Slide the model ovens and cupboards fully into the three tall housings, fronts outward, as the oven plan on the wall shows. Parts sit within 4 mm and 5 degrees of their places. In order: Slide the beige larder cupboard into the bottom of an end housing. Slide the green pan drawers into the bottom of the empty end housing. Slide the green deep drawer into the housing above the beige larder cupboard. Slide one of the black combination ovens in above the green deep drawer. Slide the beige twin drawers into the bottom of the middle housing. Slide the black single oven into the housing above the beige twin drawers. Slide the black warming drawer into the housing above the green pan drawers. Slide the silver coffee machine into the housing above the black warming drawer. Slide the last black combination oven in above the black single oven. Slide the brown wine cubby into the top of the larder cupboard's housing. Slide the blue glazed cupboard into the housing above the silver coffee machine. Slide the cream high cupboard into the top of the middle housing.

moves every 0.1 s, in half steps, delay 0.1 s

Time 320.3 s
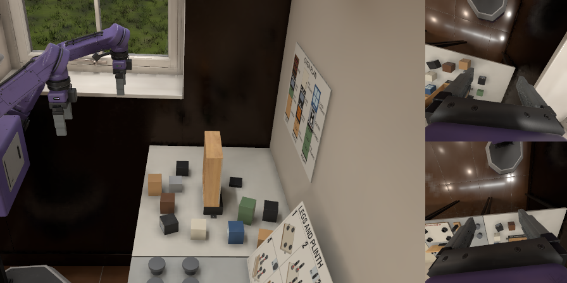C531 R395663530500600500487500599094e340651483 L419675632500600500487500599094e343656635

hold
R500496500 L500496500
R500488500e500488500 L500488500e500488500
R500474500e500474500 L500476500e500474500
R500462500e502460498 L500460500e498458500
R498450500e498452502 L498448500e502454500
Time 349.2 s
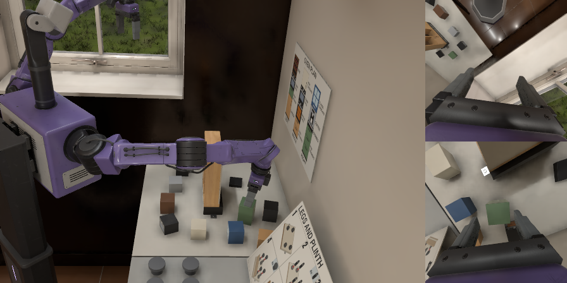C531 R549741549483599504523500597076e495662498 L421630668500600500428500569094e361611623

R499518506500512500500
R496532509500512500500
R495540507500508500500
R493542505
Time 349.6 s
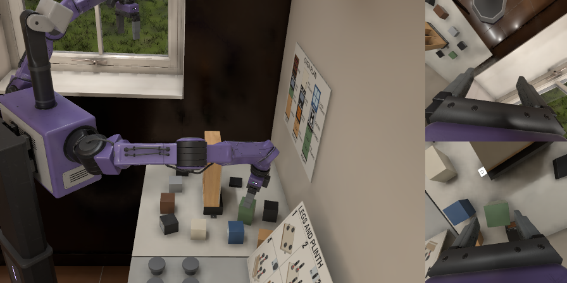C531 R548745550483599505528500596076e495663499 L422630667500600500428500569094e361611623

R494538503502502500500
R496522501
R498510500
R498500500500500500500
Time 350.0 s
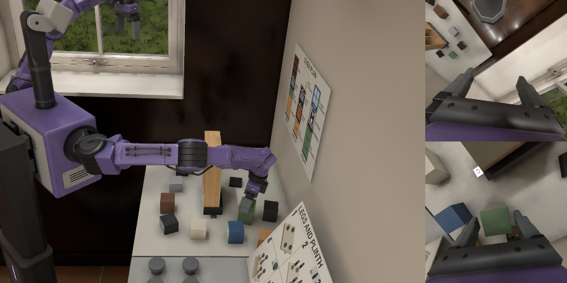C531 R547751550483598505530500596076e495665500 L422630668500600500428500569094e361611623

R498500500500500500460
R500498500500500500460
R500500500500500500460
R500500500500500500490
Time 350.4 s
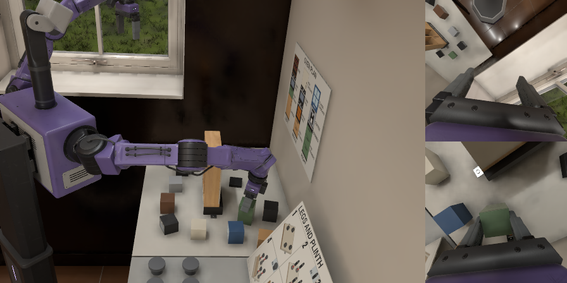C531 R547751550483598505530500595056e495665500 L422630668500600500428500569094e361611623

R500500500500500500490
R500500500500500500490
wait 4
R498464498e497490482
R493430493e491474465
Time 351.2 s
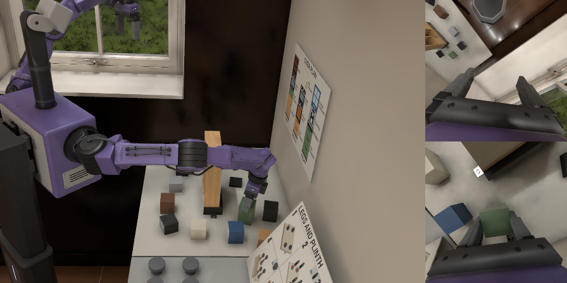C531 R547750550483598505530500595056e495664499 L422630668500600500428500569094e361611623

R478398482500496500500e484464440
R459392465500492500500
R438398451500488502500
R420416442500486502500
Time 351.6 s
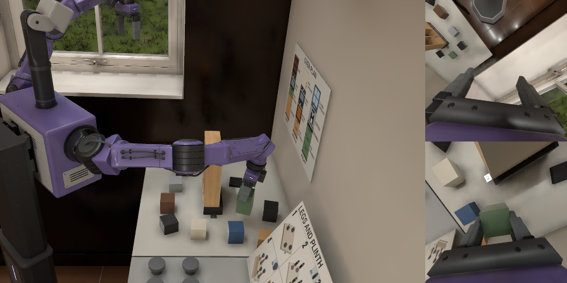C531 R541732545484599505526499597056e491658485 L422630668500600500428500569094e360611623

R402436444498482502500
R391450450498480502500
R381456466498478502500
R379458483498478502500
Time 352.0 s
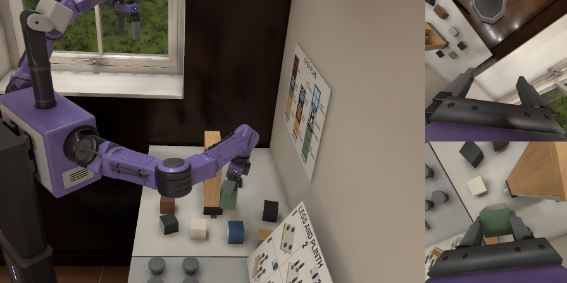C531 R523721536484599503515499599056e483667466 L422630667500600500428500569094e360611623

R377458505498478502500
R379460525498478502500
R382466545498478502500
R388472562500478502500
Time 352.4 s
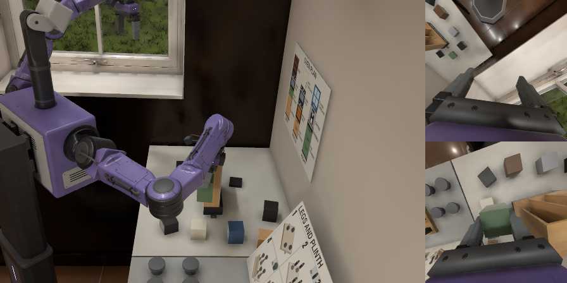C531 R501714539483599500501500600056e480673462 L422630667500600500428500569094e360611623

R397482577500480502500
R405490590500482502500e532414561
R415502600500484502500e535408585
R425512606500484502500e532410604
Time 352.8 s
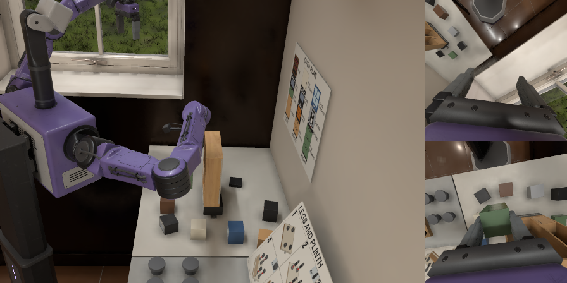C531 R484712554483599498490501599056e485658472 L422630667500600500428500569094e360611622

R434522611502486502500e525416619
R442530613502486502500e521436628
R449538616502488500500e518458635
R453544617502488500500e512478638
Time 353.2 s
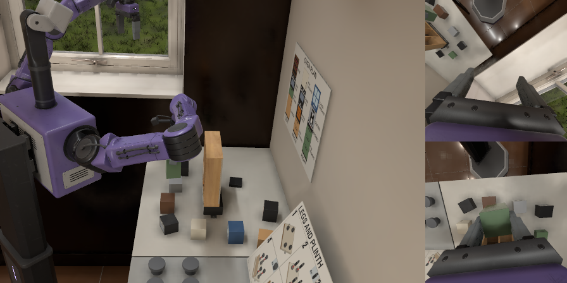C531 R473717575483598496481501598056e490645495 L422630668500600500428500569094e360611622

R457550616502490502500e506494637
R461556613502490502500e498508635
R464562611502490502500e492520628
R468570608502490500500e487534623
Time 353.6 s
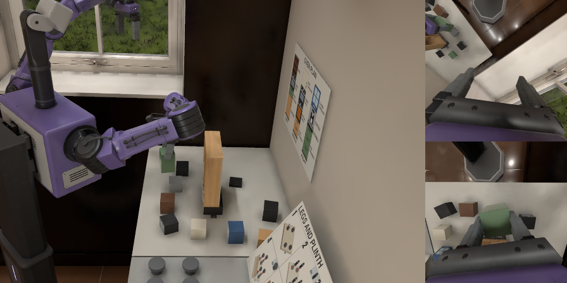C531 R466727595483598495474501597056e490645520 L422630668500600500428500569094e360611622

R471578601502492500500e483546613
R476588588502494500500
R482588565
R490580541
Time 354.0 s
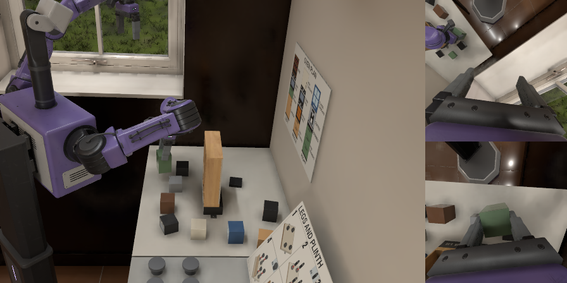C531 R462742612483598494470501595056e486654539 L422630668500600500428500569094e361611623

R496558519
R497538507e500528512
R498522500e503520504
R500514500e502512502
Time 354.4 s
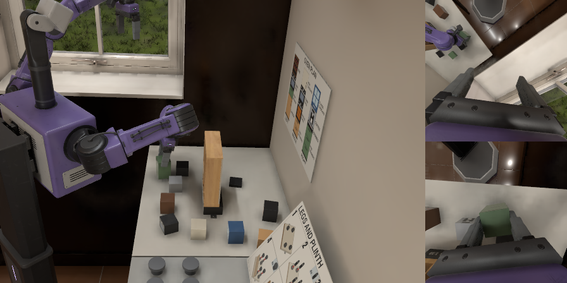C531 R461750614483598495470500595056e486659543 L422630668500600500428500569094e360611623

hold
R500502500
hold
hold
hold
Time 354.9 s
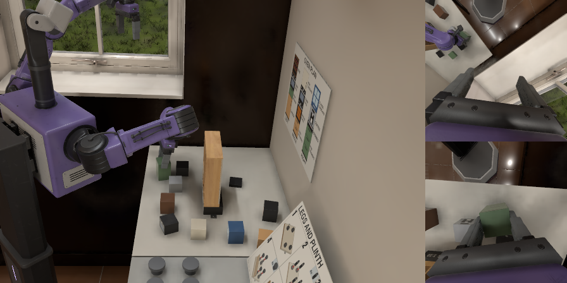C531 R461751614483598495470500595056e486660543 L422630668500600500428500569094e360611622

R500500500500498500518
hold
hold
hold
R498500498501500496500
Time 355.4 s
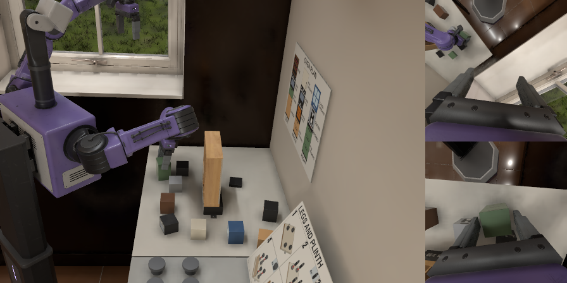C531 R461751614483598495469500595074e486660543 L422630668500600500428500569094e360611622

R496502499506502487500
R494504499507502474500
R493506497510500466500
R491504498513500461500
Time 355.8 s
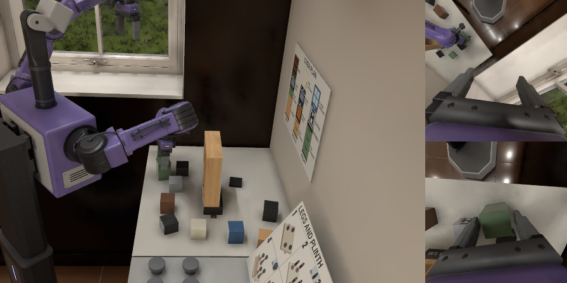C531 R460752614497600499470500595074e483655545 L422630667500600500428500569094e360611622

R491504498513500461500e468456524
R491502498513500461500e459458532
R491502498512500459500e452462538
R491502498512500459500
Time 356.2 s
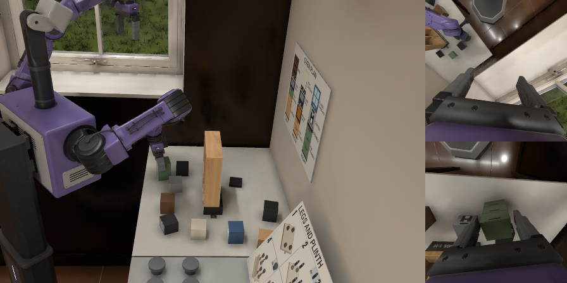C531 R459753613522597507470500595074e476647551 L422630668500600500428500569094e360611623

R491502498512500459500
R491500498511500463500
R493500497508500470500
R495500497506500480500
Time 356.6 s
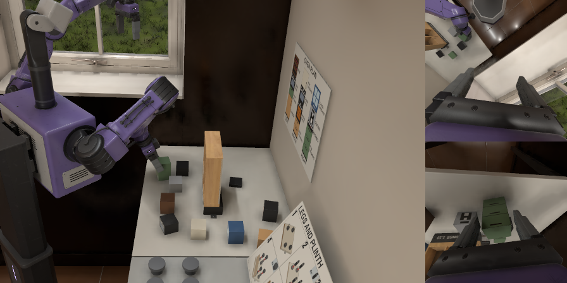C531 R457753613544589514470500595074e465642559 L421630668500600500428500569094e361611623

hold
R500500500
hold
hold
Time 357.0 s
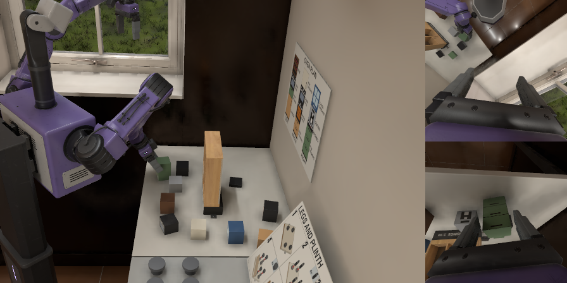C531 R457753613547587515470500595074e463641560 L422630667500600500428500569094e361611623

hold
R500498500500500500460
R500500500500500500460
R500500500500500500460
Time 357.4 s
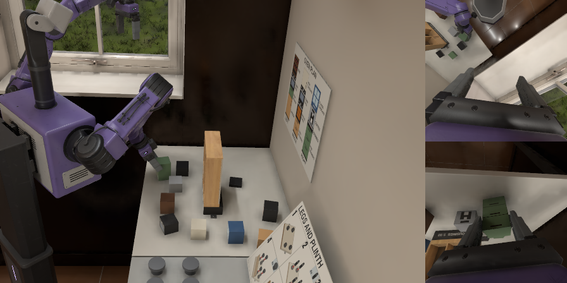C531 R457753613547587515470500595056e463641560 L421630668500600500428500569094e361611623

R500500500500500500490
R500500500500500500490
R500500500500500500490
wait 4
R501466494500502500500e505478483
R505430485500506500500e507454464
R514400469500512500500e509430441
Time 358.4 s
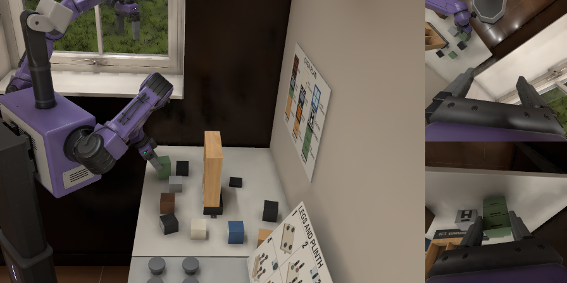C531 R457748612547587514471500596056e463638558 L422630668500600500428500569094e361611623

R527396450500518498500e510426427
R548408432500526498500e517434417
R566428420500530498500e524446412
R580460407500532500500e528464415
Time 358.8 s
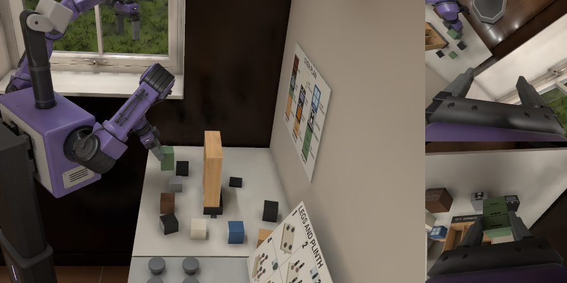C531 R465731601549587508485499599056e467626543 L421630667500600500428500569094e360611623

R583488401498530500500e531478419
R577514393498524498500e533492426
R568526389498520498500e533500430
R562536386500518498500e533506430
